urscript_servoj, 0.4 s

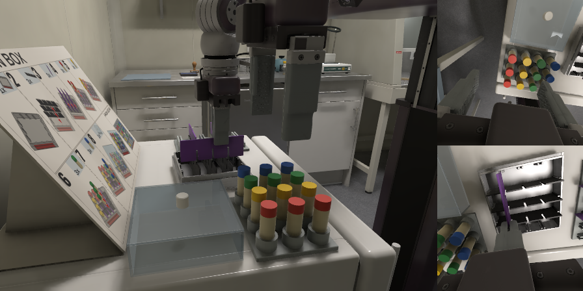R joints -33 71 23 52 0 35 30, 468 76 96, -1 -1 -100, 5 -100 1, 1. L joints 16 46 19 93 0 21 -16, 449 300 196, 0 0 -100, 0 -100 0, 94. Torso joints 885. Base. Camera 577 602 276, -18 -92 -34, -98 20 0
servoj([-0.5756, 1.2365, 0.3997, 0.9116, -0.0023, 0.6032, 0.5237]) # right
rq_move(251) # right
servoj([0.2772, 0.8100, 0.3391, 1.6280, 0.0065, 0.3676, -0.2844]) # left
rq_move(0) # left
set_torso([0.885])
set_base([0.000, 0.000, 0.0000])

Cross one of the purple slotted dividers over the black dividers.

servoj([-0.5741, 1.2531, 0.4026, 0.9041, 0.0015, 0.5832, 0.5099]) # right
rq_move(254) # right
set_base([0.000, 0.000, 0.0001])
